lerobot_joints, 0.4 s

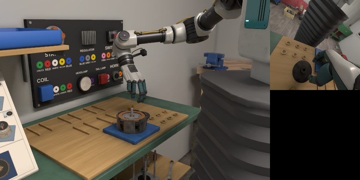R joints -8 69 99 102 -96 -106, 272 -449 97, 0 -3 -100, -41 91 -2, 44, tips 15 18 124, 24 76 125, 6 76 125, -10 40 66, -21 39 60. Torso joints 437. Base. Camera 397 515 405, -12 -95 -27, -99 12 1
{"j1.pos": -8.2, "j2.pos": 69.4, "j3.pos": 98.5, "j4.pos": 102.2, "j5.pos": -95.5, "j6.pos": -106.0, "grip.pos": 45, "thumb_x.pos": 15.1, "thumb_y.pos": 17.6, "thumb_z.pos": 124.5, "index_x.pos": 23.6, "index_y.pos": 76.2, "index_z.pos": 125.5, "middle_x.pos": 6.1, "middle_y.pos": 76.4, "middle_z.pos": 125.1, "ring_x.pos": -9.7, "ring_y.pos": 40.4, "ring_z.pos": 66.1, "little_x.pos": -21.5, "little_y.pos": 39.2, "little_z.pos": 59.8, "t1.pos": 436.5, "forward.pos": 0.0, "left.pos": 0.0, "turn_left.pos": 0.0}

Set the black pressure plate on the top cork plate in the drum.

{"j1.pos": -7.4, "j2.pos": 62.9, "j3.pos": 95.2, "j4.pos": 95.6, "j5.pos": -100.7, "j6.pos": -113.2, "grip.pos": 45, "thumb_x.pos": 14.9, "thumb_y.pos": 17.8, "thumb_z.pos": 124.7, "index_x.pos": 23.3, "index_y.pos": 75.8, "index_z.pos": 125.2, "middle_x.pos": 6.0, "middle_y.pos": 76.4, "middle_z.pos": 125.1, "ring_x.pos": -10.5, "ring_y.pos": 39.9, "ring_z.pos": 65.7, "little_x.pos": -20.4, "little_y.pos": 39.3, "little_z.pos": 59.8, "t1.pos": 436.5, "forward.pos": 0.0, "left.pos": 0.0, "turn_left.pos": 0.0}
